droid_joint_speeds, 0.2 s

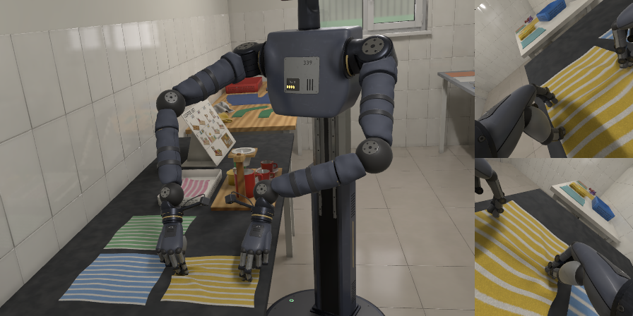R joints 73 26 -130 63 36 -3 73, 605 -158 16, -2 9 -100, 87 48 3, 0, tips 17 48 124, 26 50 126, 6 45 124, -10 40 58, -21 40 53. L joints 46 16 -89 79 9 -71 102, 527 25 22, 4 -8 -100, -96 -29 -1, 50, tips 15 -14 124, 24 -79 125, 6 -80 125, -10 -40 66, -21 -39 59. Torso joints 844. Base. Camera 1423 658 706, -77 -55 -31, -56 83 -8

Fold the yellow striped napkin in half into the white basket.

[0.02, 0.04, 0.03, 0.07, -0.02, -0.05, -0.01, 1.00, 0.000, 0.000, 0.000, 0.000, 0.000, 0.000, 0.000, 0.000, 0.000, 0.000, 0.000, 0.000, -0.002, 0.002, -0.007, 0.00, 0.00, 0.00, 0.01, 0.00, -0.01, 0.00, 0.48, 0.000, 0.000, 0.000, 0.000, 0.000, 0.000, 0.000, 0.000, 0.000, 0.000, 0.000, 0.000, 0.000, 0.000, 0.000, 0.000, 0.000, 0.000, 0.00]
